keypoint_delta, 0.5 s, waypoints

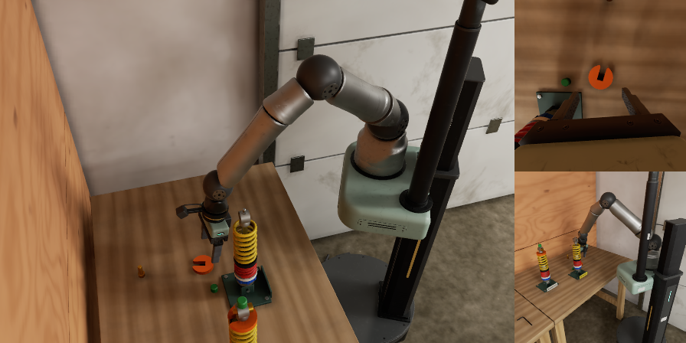R -127 1091 903, -14 99 -6, -38 0 93, 80. Base. Camera 1168, 0 67 74, 100 0 0

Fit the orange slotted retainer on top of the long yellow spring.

R471547488486502505538502518 B500500500
